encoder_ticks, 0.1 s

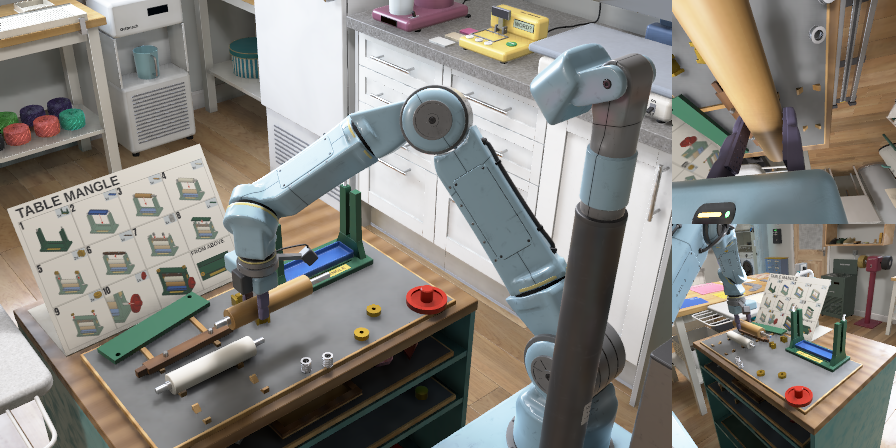R joints -4 37 39 99 -45 64 -53, 506 262 132, -1 0 -100, -100 0 1, 37. Torso joints 510. Base. Camera -482 853 1005, 68 -52 -52, -61 -79 -2
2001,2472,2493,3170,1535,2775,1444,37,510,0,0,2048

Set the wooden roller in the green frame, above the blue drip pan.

2075,2451,2515,3161,1530,2815,1367,28,510,0,0,2048
